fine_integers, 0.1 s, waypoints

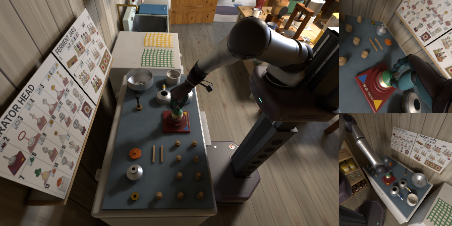R 485 -8 134, 6 4 -100, 87 48 7, 20, tips 14 28 124, 23 64 125, 6 63 125, -11 43 56, -22 42 51. Base. Camera 562 585 801, -4 -64 -77, -100 1 4
48481,-765,13415,15769,26765,942,1991,1443,2840,12426,2290,6367,12470,587,6294,12528,-1056,4312,5623,-2194,4173,5120,0,0,0

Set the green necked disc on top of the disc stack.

48514,-707,13453,15771,26769,937,577,1443,3090,12376,2290,6217,12470,587,6094,12478,-985,4258,5571,-2135,4126,5118,47,-68,1
